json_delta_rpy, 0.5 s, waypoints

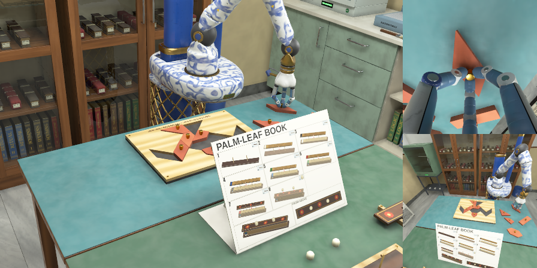R 380 209 32, 1 0 -100, 29 96 0, 9, tips 0 -13 146, 11 7 146, -9 6 146. Base. Camera 1627 -1029 849, -72 48 -50, 53 85 4

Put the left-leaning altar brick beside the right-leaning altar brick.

{"arm": {"position": {"x": -0.2, "y": -1.4, "z": 27.4}, "grip": 0.00, "thumb": {"thumb_x": 0.0, "thumb_y": 13.0, "thumb_z": -6.5}, "index": {"index_x": -15.1, "index_y": -9.5, "index_z": -10.0}, "middle": {"middle_x": 16.0, "middle_y": -10.0, "middle_z": -10.0}}, "base": {"forward": 0.0, "left": 0.3, "turn_left": 0.0}}
